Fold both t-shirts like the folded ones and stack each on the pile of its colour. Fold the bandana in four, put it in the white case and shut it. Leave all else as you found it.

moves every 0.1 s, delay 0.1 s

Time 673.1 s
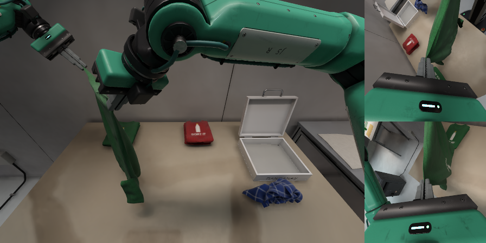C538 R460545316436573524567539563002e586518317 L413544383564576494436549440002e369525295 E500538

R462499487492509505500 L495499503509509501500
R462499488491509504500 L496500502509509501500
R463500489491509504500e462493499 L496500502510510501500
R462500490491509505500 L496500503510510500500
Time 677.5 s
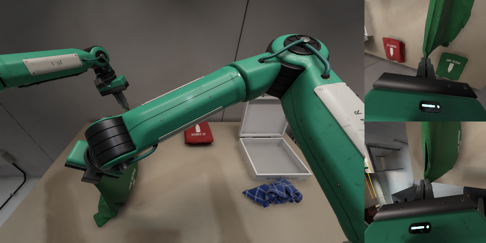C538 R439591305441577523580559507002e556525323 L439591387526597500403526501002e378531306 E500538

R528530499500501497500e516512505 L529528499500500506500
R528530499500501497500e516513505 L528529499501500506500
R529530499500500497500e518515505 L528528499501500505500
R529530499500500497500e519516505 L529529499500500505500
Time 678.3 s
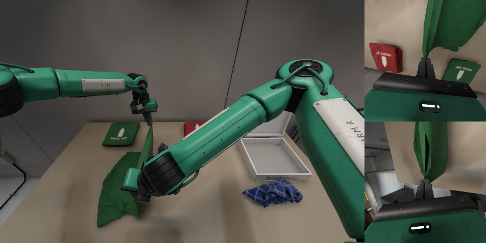C538 R463617305447582523585553506002e571538327 L463617387511599500401511501002e397535320 E500538

R530528499500500497500e522518501 L530528499500500504500
R530529499500500497500e522517500 L530528499501500504500
R530529499e525519499 L530528499501500504500
R530529499499500498500e525520497 L530528499500500504500
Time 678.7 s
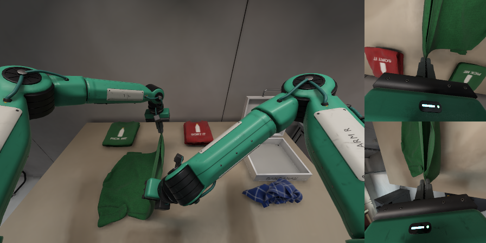C538 R475630305450584523586550506002e580547327 L475630387504600500400504501002e410540326 E500538

R530528499499500498500e526519496 L530527499500500504500
R531527499e527518494 L530527499500500503500
R530527499500501498500e531524493 L530527500501500503500
R530528500 L530528499501500504500
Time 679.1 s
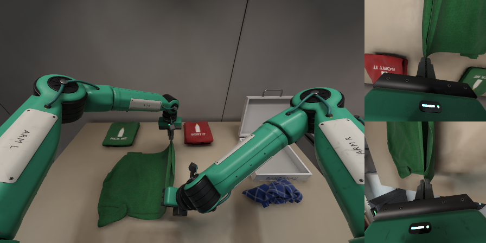C538 R488642305452585522587548505002e591555326 L488642387499600500400499501002e425548330 E500538

R530528500500500498500e543542483 L530527499500500504500
R531527500e548546476 L530526499500500503500
R532527499499500499500e546542471 L531526499501500503500
R532526499500500499500e543534469 L531525499501500503500
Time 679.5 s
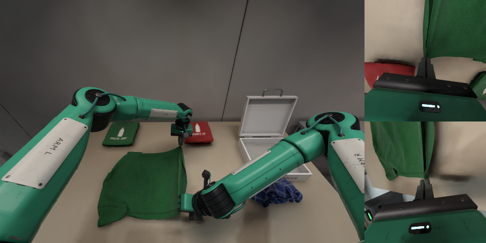C538 R501654305454586522589546505002e607572318 L501654387494600499400494500002e440557332 E500538

R532525499e540526468 L532524499501500503500e542537495
R532524500e537521467 L531523499501500503500e543540491
R530520500e533515468 L529520499501500503500e542540488
R526517500e528513471 L525517499501500502500e540536486
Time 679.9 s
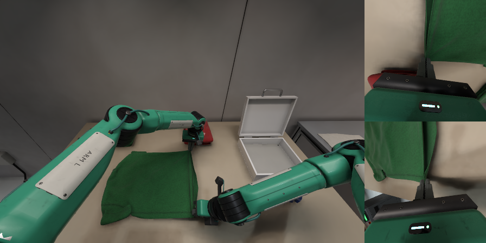C538 R514665305454586522589546505002e625584304 L514665387489599500401489500002e457571329 E500538

R520512499e520506478 L518512499500500502500
R514508499e512502486 L512507499
R506503499500500499500e505499495 L506503499
hold
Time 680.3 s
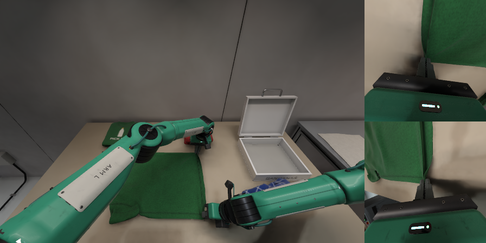C538 R523671305454586522589546505002e633587294 L523670387486599500401486500002e470582324 E500538

hold
hold
R500499499
hold
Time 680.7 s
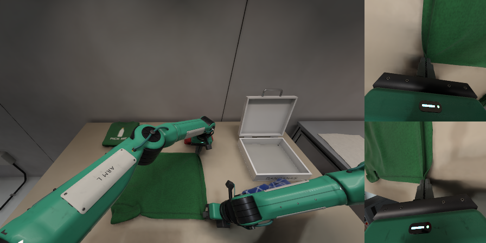C538 R524671305455587521589545505002e634587294 L524671387486599500401486500002e472582323 E500538

R499499499 L498498498
R498500499 L497499498
L497499499
hold
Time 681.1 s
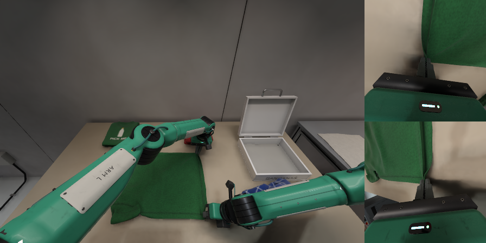C538 R524671305455587521589545505002e634588294 L524671387486599500401486501002e471582324 E500538

R499499499
hold
hold
E504508
E514530
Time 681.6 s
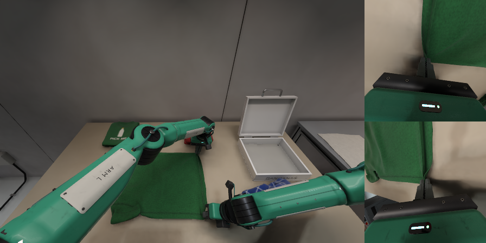C538 R524671305455587521589545505002e634588294 L524671387486599500401486501002e471582324 E500538

E526554
E532567
E527558
hold
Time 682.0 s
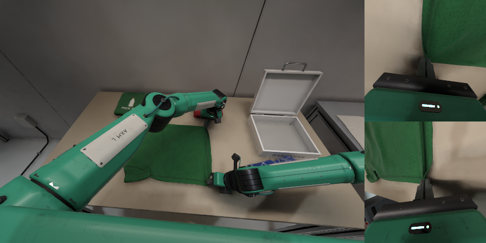C550 R531667304457587526589545496002e640583283 L539667386486599501401486510002e481578328 E506550

hold
hold
hold
hold
hold
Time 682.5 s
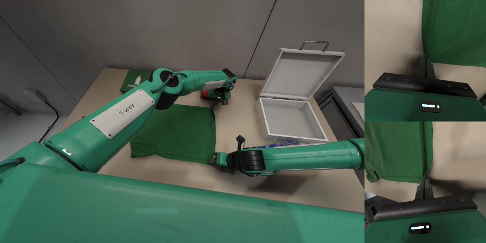C555 R534665304458587527589545493002e642581278 L545665385486599502402486514002e485576330 E508555

hold
R503502498500500500510 L503502498501500502510
R507504497500501499527 L507505498501500504527e532526472
R508500496 L509502495e528528474
R506494496 L503498495e513518485
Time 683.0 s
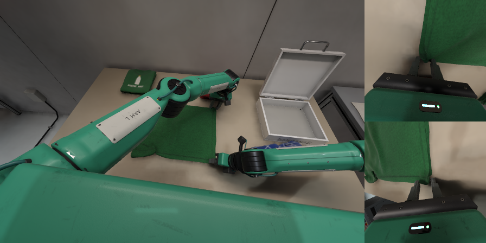C555 R536666303459587528589545492029e643581277 L548666385483599503402483514029e490580325 E508555

R504491497500500499500 L499493497e504509495
R504489497499500498507 L501490497500500499507
R511478495498500496500 L508478497500500498500
R518467494498499494500e510466495 L512465497500499496500
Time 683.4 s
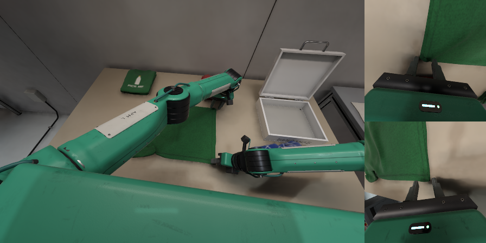C555 R539662302460588527590543491036e645579275 L550663385484599502402484514036e492585322 E508555

R518464500498494491500 L500461499500495495500
R514468509498490489503 L483464502500491494503
R509474517499487488500 L471471505500488494500
R508480519500485489500 L469476505500487495500
